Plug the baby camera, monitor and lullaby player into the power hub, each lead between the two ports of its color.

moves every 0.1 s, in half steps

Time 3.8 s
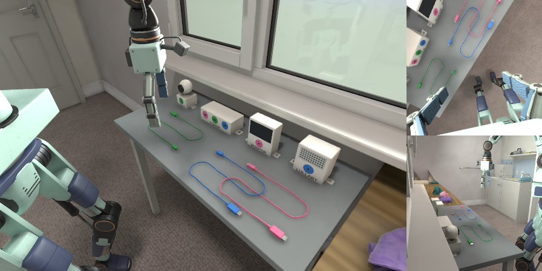C538 R467580385501600500500500400138e405450369

hold
B502498500
B509492500
B517485500
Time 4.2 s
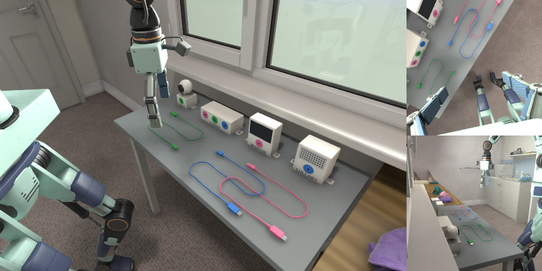C538 R468580384501600500500500400138e406450367

B525478500
B531473500
B535469501
B537467501
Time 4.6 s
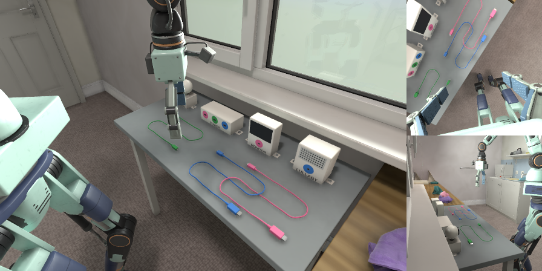C538 R481580373501600500500500400138e419450356

B537467500
B534470500
B529474500
B523479500
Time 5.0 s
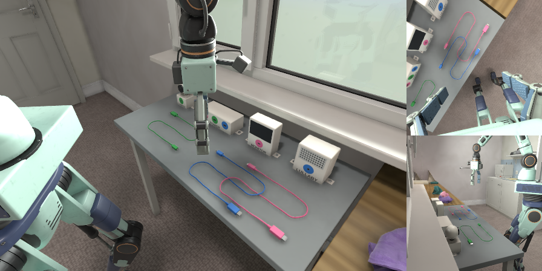C538 R496580360501600500500500400138e434450343

B516486500
B508493500
hold
hold
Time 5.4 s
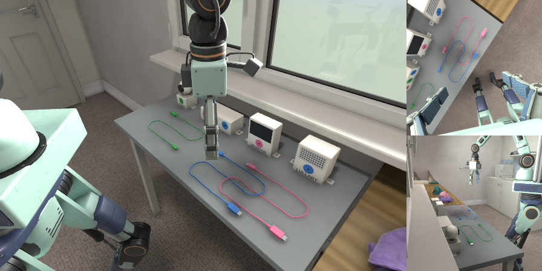C538 R500580356501600500500500400138e438450339

hold
hold
hold
hold
R504510499500506498460
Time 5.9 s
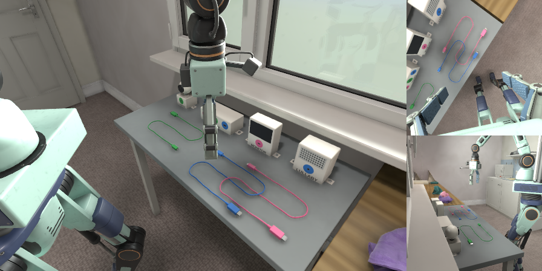C538 R500580356501600500499500400138e438450339

R509524496499514496460
R515544494497524495460
R521560493496532493460
R525570492496536491460
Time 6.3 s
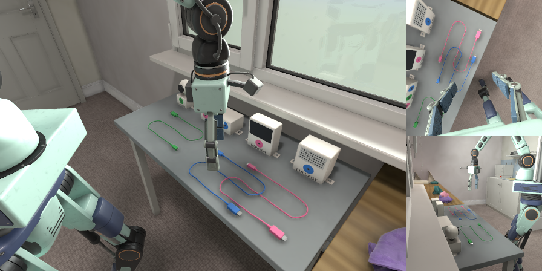C538 R504591355505600497480498402091e444453342

R524572490496538491460
R522570491496538491460
R520572491496536491467
R521572493495536489500
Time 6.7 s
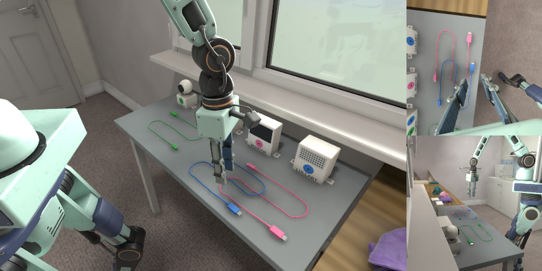C538 R508604353509599493456498410040e455461350

R519572493495536489500
R515570494496536491500
R513568493496534491500
R509550496498526492500
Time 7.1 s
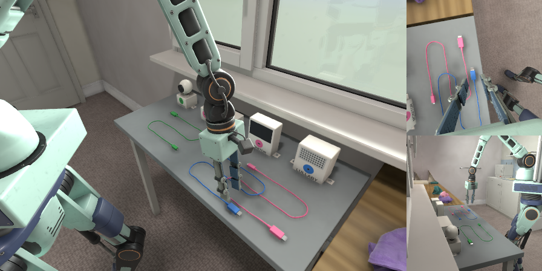C538 R512620352513598487434499425036e463473362

R505532497499518494500
R502514500499510496500
hold
R500500500
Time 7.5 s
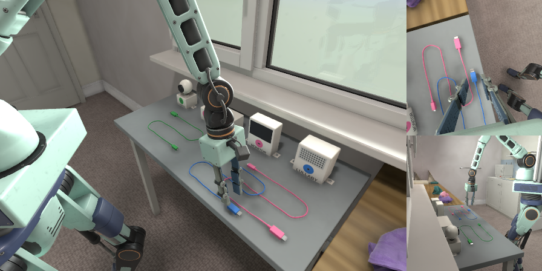C538 R513624351514598485427500431036e465477366

hold
hold
hold
R502514501506502507488
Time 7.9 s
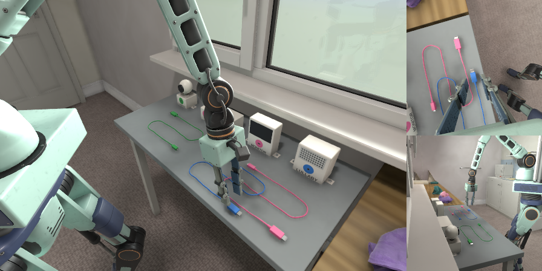C538 R513625351514598486428500431036e465477366

R505528503513502511500
R506544501512502509500
R502550501508502506500
R500542502
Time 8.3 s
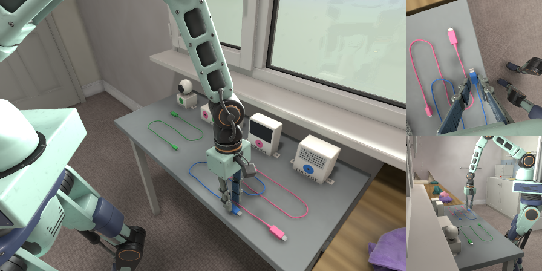C538 R514634352507599492426500433024e473483357

R500524500
R500508500
R500502500
hold
hold
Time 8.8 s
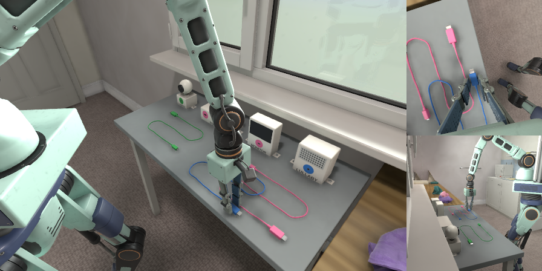C538 R514636352507599492426500432024e475486357

R500500500500500500476
R500500502
hold
hold
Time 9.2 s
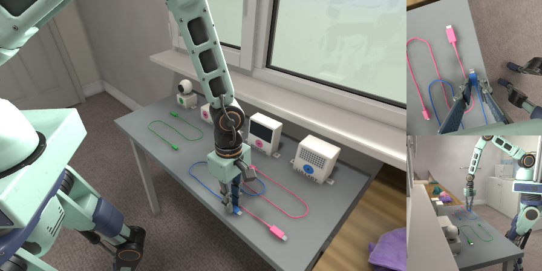C538 R514636352507599492426500432018e475486357

hold
hold
hold
hold
R501488504500496500500
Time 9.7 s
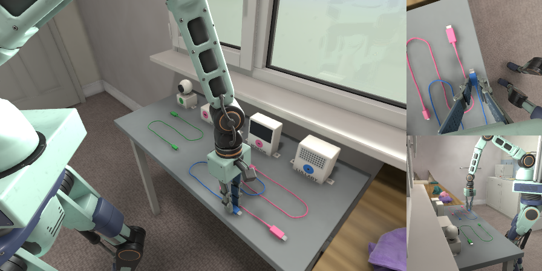C538 R514636352507599492426500432018e475486357

R504476509500492500500
R513464530500484500500
R523460552500474500500
R534468576500466500500
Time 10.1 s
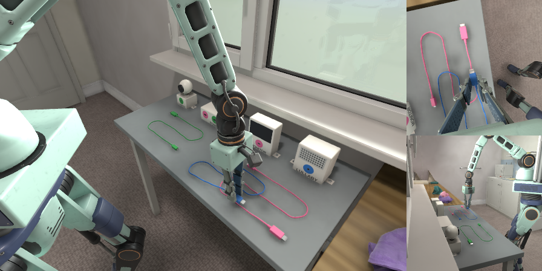C538 R517629358508599493435500424018e471481359

R540480593500462500500
R543492603500462500500
R539498606500464500500
R528500609502464500500
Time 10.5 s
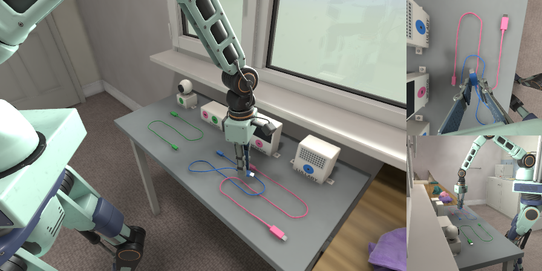C538 R525627380509599495458499409018e471485367

R514500610501462498500
R493500609501462498500
R471500605500464500500
R453500597500464500500
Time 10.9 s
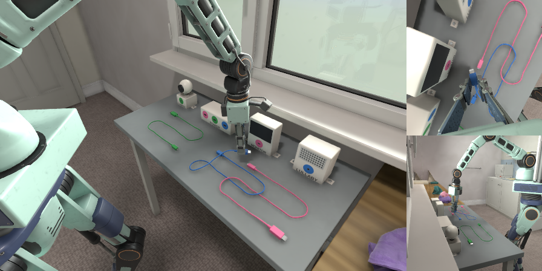C538 R524627403510599498486500401018e468490375

R437500591502462500500
R436500577502462500500
R443500565500464500500
R454500550500464502500
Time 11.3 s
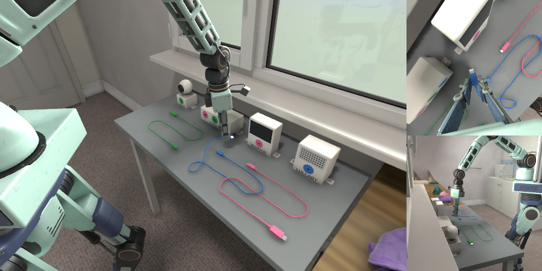C538 R511627421511599501514500401018e462489383

R465500541500464502500
R475500533500464502500
R482502529500462500500
R489504523502462500500
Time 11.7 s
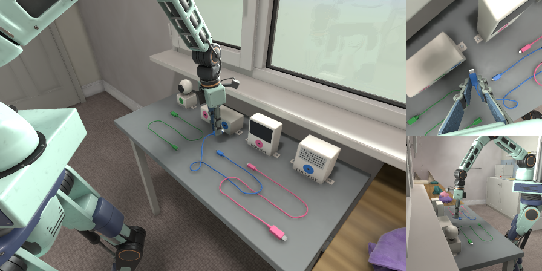C538 R505627428510599504541500409018e461489384

R494506520502464501500
R501506514500466502500
R505504511500468500500
R507504511500478500500
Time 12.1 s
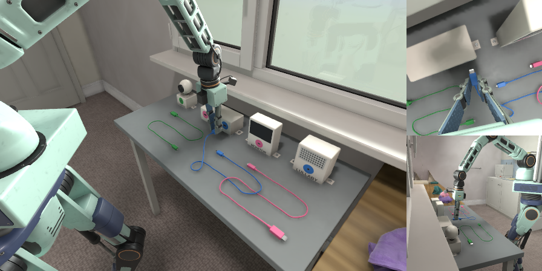C538 R504628432508599506561500421018e465491382

R506504509500488500500
R503504505
hold
R500500500
